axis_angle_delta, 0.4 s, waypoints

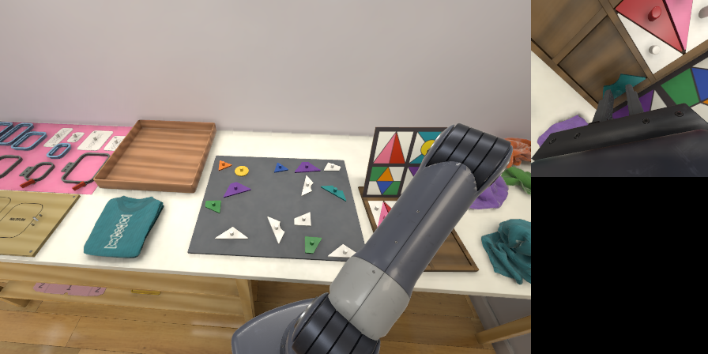R 356 -527 39, 0 0 -100, 59 80 0, 25. Base. Camera 18 129 690, 66 -19 -73, -28 -96 0

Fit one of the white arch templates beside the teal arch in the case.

position: 0.7 5.3 2.3; rotation: -0.05 0.02 -1.00 4.7
base: 0.0 0.0 0.0
